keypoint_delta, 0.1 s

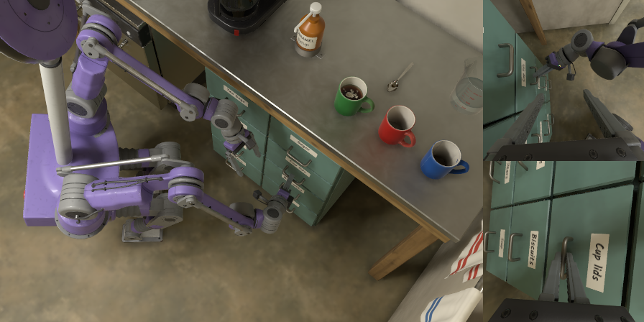R 193 1769 679, 36 47 81, 31 -87 37, 10. L 34 1564 655, 32 91 -28, -65 0 -76, 80. Camera 1827, 1 92 39, 100 -1 0

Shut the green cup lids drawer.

R501501501497511495505488504 L500500500
